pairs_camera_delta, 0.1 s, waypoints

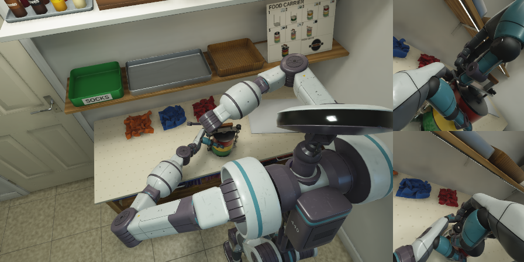R 72 -7 1251, 3 58 81, 20 -80 57, 42, tips 21 27 153, 33 88 154, 9 89 154. L 131 33 1324, 96 3 27, 14 81 -58, 116, tips 21 10 153, 30 -127 154, 6 -125 155. Base. Camera 2036, -2 -58 -81

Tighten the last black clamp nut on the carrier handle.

R: position x=+0 y=-1 z=+0 rotation rx=-1.0 ry=-12.6 rz=-17.4 thumb thumb_x=+0 thumb_y=-1 thumb_z=+0 index index_x=+1 index_y=-1 index_z=+0 middle middle_x=+0 middle_y=+0 middle_z=+0 | L: position x=+0 y=+0 z=+0 rotation rx=-0.2 ry=-0.2 rz=-0.2 grip=-14 thumb thumb_x=+1 thumb_y=-24 thumb_z=+4 index index_x=-1 index_y=+11 index_z=+3 middle middle_x=+0 middle_y=+13 middle_z=+1
